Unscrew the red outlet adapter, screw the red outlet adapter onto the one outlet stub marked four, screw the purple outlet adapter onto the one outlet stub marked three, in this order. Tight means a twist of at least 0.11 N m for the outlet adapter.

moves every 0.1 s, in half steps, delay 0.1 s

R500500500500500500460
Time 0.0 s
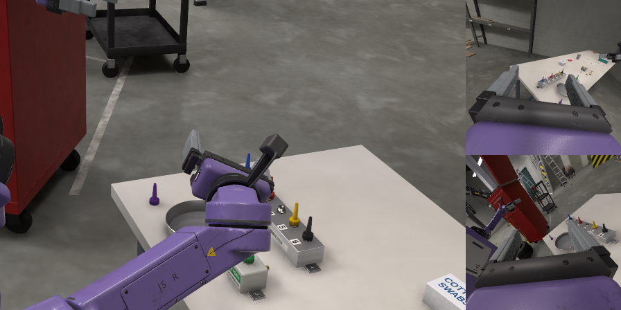C528 R506630501492507599592538505094e445638395 L444620636595511471471500404094e317633618

R505504511497506502460
R513508528490516507460
R523518552482530513479
R533524573476544518500
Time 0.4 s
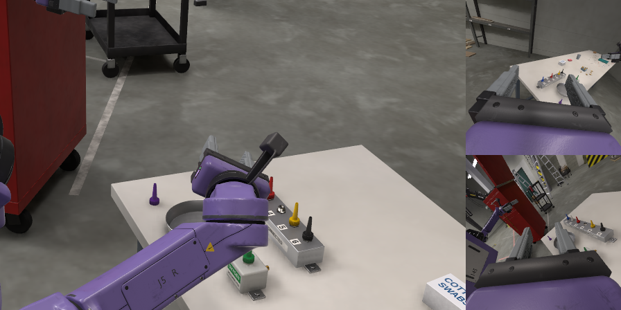C528 R508631505499512599591541496032e447636395 L444620635595511471471500404094e317633618

R534526579473548517500
R533522573476544515500
R526518563481540514500
R524516557484536512500
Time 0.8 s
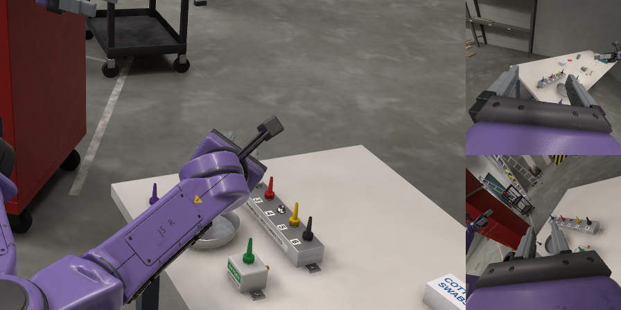C528 R513636518522528593582547467032e455624396 L444620636595511471471500404094e317633618

R521514556484534512500
R521514556484534512500
R524514557482536513500e577444553
R528520563479542515500e590438573
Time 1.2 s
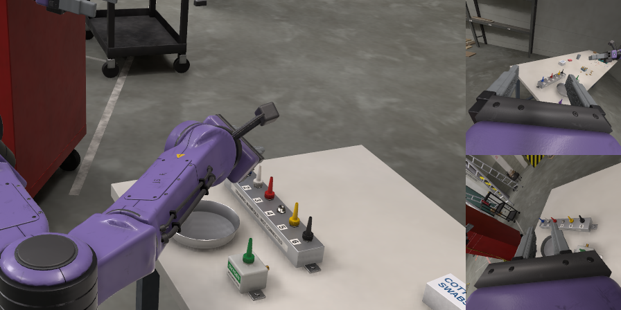C528 R517639527537539584570548447032e467614402 L444620636595511471471500404094e317633618

R535522573476550518500
R538524584472556520500
R539524588471560518500
R537524589470560519500
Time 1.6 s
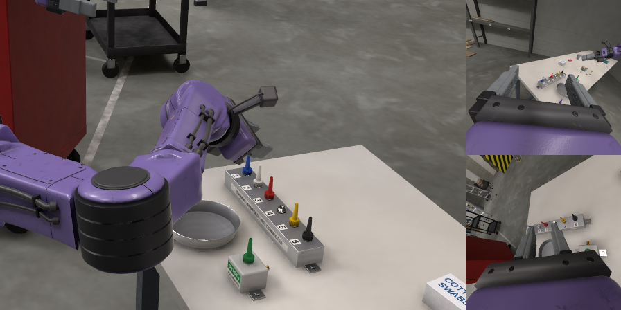C528 R523643540553556563545544423032e484601423 L445620635595511471471500404094e317633618

R534526589470560519500
R530524587468560521500
R527526586468560521500
R526524585468560521500
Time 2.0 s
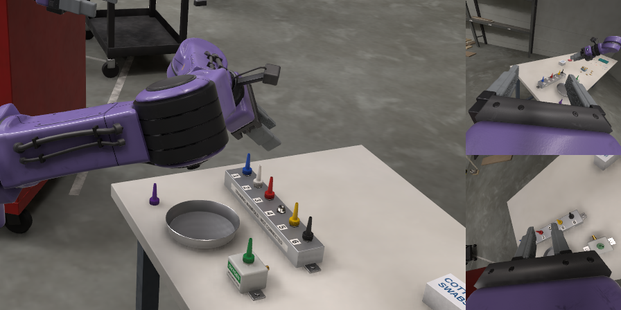C528 R529648555562572531511531406032e492590456 L444620636595511471471500404094e317633618

R525526586469558522500
R522524582471556521500
R519522578472552520500
R515518568474546519500
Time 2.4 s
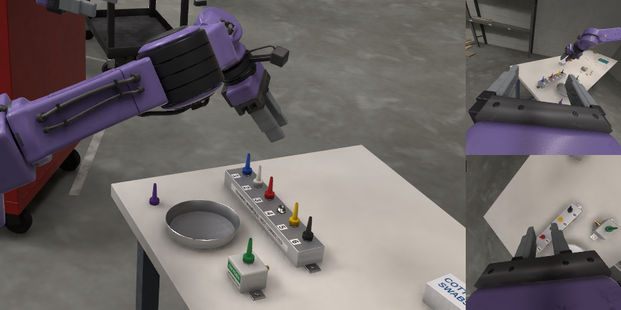C528 R533652569557582497476513404032e487592489 L444620636595511471471500404094e317633618

R510514559479538515500
R505510545485530511500
R500504527492518506500
hold
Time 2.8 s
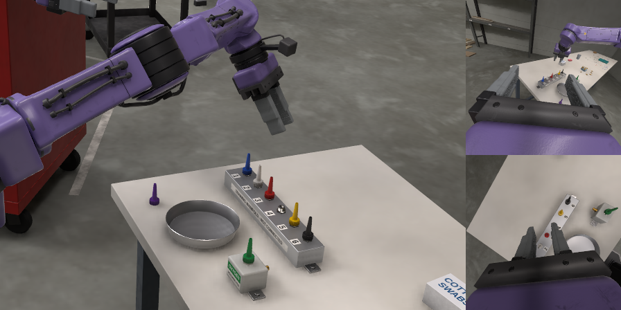C528 R534655578548585478457500410032e475603513 L444620636595511471471500404094e317633618

hold
hold
hold
hold
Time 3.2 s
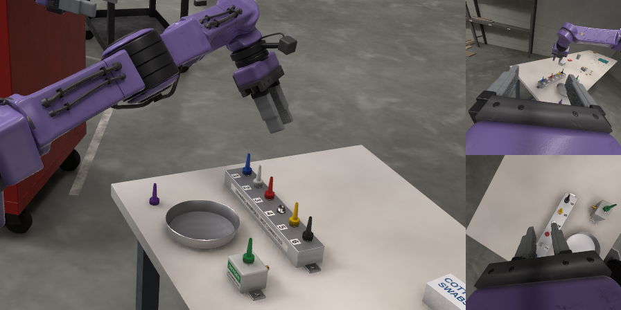C528 R534655578547585477457500410032e474604514 L445620636595511471471500404094e317633618

R501506502e497508502 L500506500e500506500
R500518500e497520502 L500518500e500520500
R500536500e498538501 L499536498e500538500
R500552500e500552500 L500552500e500550500
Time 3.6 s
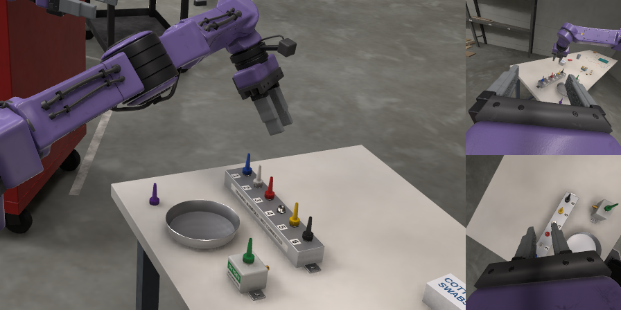C528 R534657578548585477457500410032e473606514 L444623636595511471471500404094e317635618

R500566500e502560499 L500566500e499558498
R500568500e502562499 L500568500e499560498
R502566499e502562499 L500564500e499560498
R500560500e500558500 L500558500e500558500
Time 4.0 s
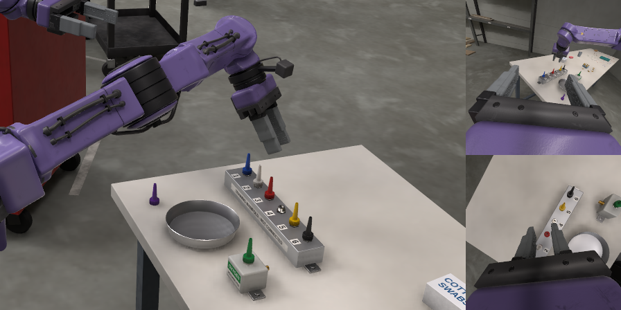C528 R534668578548585477457500410032e474617514 L444634636595510471471500404094e317645618

R500554500e500556500 L502554499e500556500
R500548500e500550500 L500548500e501552502
R499536498e498544501 L500536500e501546502
hold
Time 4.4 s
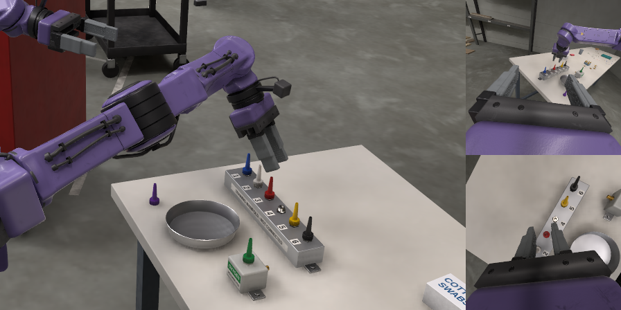C528 R534677578548585477457500410032e474626514 L444642636595510471471500404094e317654618

hold
hold
hold
hold
R500512500500500500496
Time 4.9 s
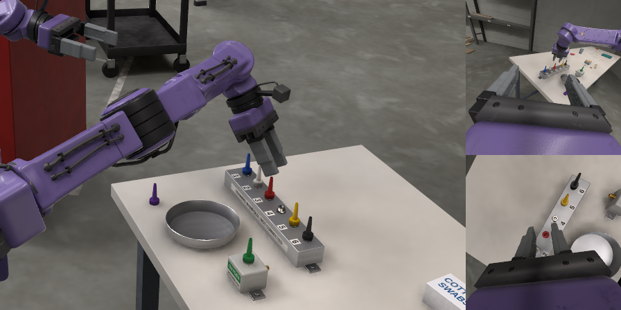C528 R534678578548585477457500410032e473627514 L444643636595511471471500404094e317656618

R500524500
R500542500
R500554500
R500556500
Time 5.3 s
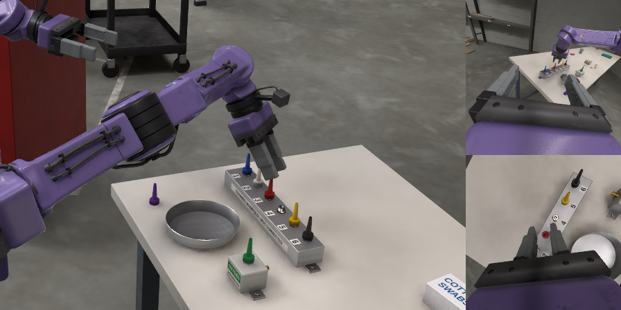C528 R534682578547585477456500410028e474630514 L444643636595511471471500404094e317656618

R500550500
R500536500
R500524500
R500512500
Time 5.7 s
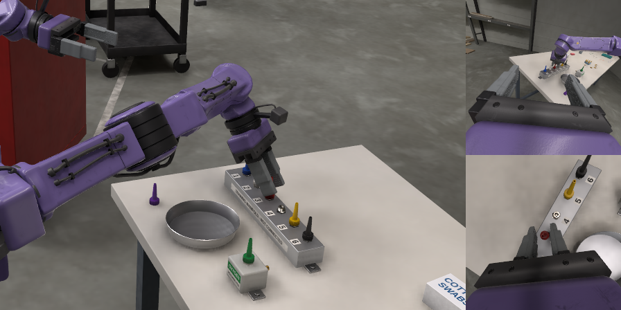C528 R534690578548585477456500410028e474633515 L444643636595511471471500404094e317656618

hold
hold
R500500500500500500472
hold
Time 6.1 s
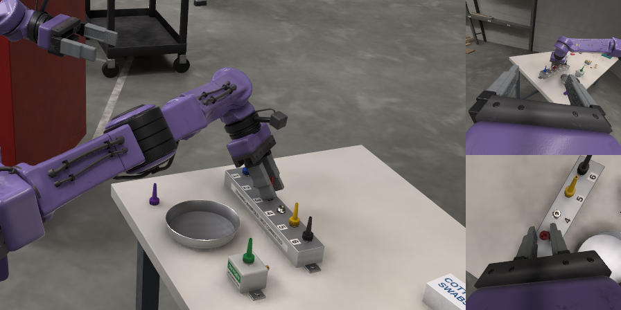C528 R534691578548585477456500410028e475633515 L444643636595511471471500404094e317656618

hold
hold
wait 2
R500500500500492500500
R501500502500484500500
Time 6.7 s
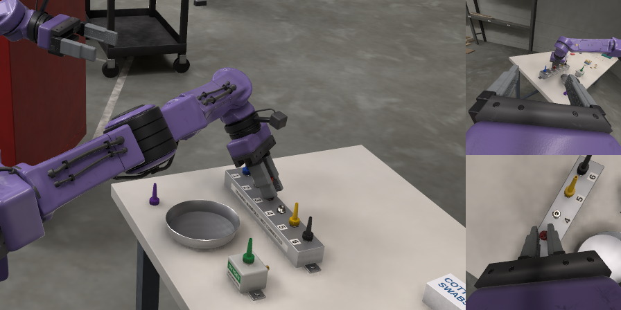C528 R534691578548585477457500410019e475633514 L444643636595511471471500404094e317656618

R501500502500472500500
R502500503500464500500
R502500503500456500500
R502500503500452500500 L502500499
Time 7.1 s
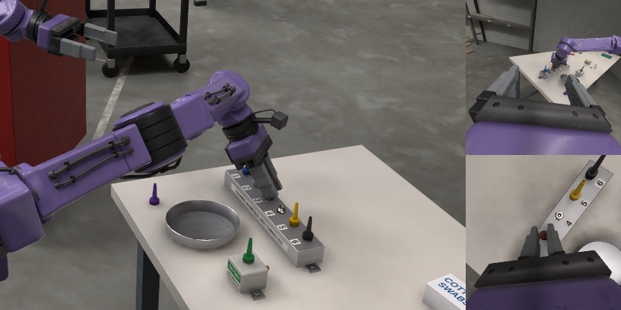C528 R534691578551585486474500403019e480629508 L444643636595510471471500404094e317656618

R501500504500448500500
R501500504500444500500
R501500504500438500500
R501500504500434500500
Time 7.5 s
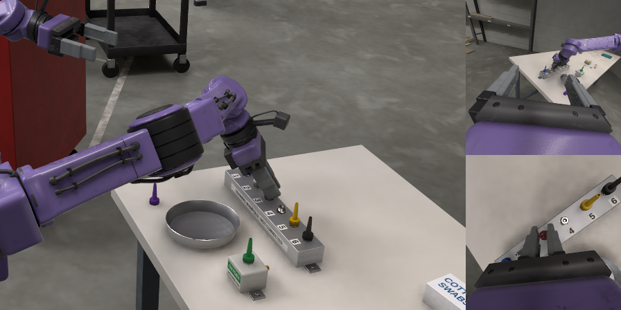C528 R534691579553585504506500400019e486625498 L444643635595510471471500404094e317656618

R499500506500428500500
R499500506498424501500
R499500506500420500500
R497500507499418498500
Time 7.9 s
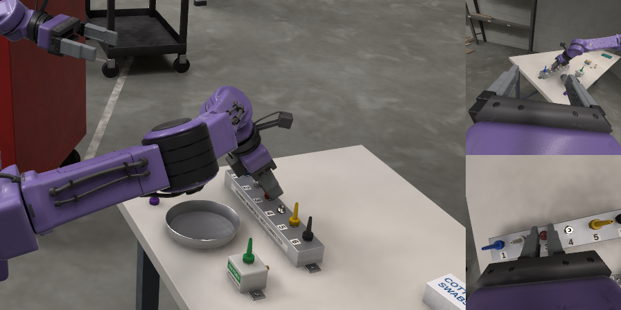C528 R534691580546585526548500412019e492626486 L445643635595511471471500404094e317656618

R496500505499418498500
R496500505499418498500
R496500505500418500500
R495500504500418500500
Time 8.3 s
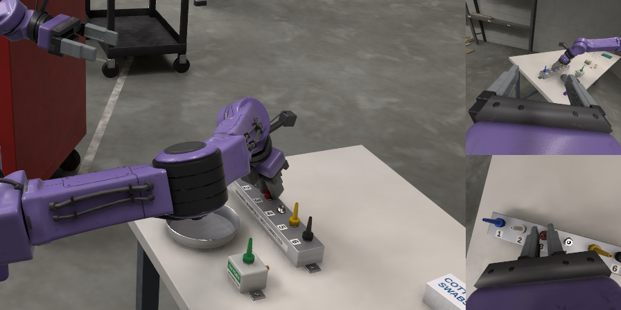C528 R533691581529585545584500445019e495630477 L445643635595511471471500404094e317656618

R495500504499418498500
R494502502499418498500
R494502502500418500500
R494502502502418499500
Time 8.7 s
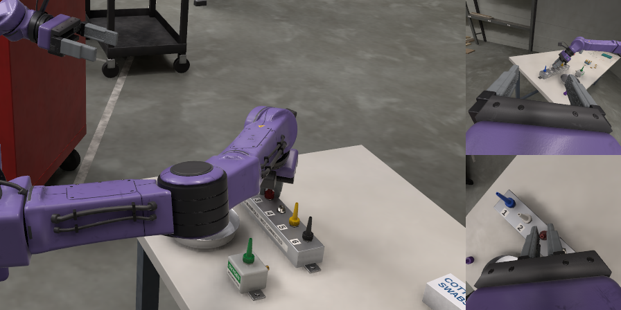C528 R532691581504585552600501491019e496636476 L445643636595511471471500404094e317656618

R494502499502418499500
R494502499502420499500
R496502498500430500500
R497502500502444499500
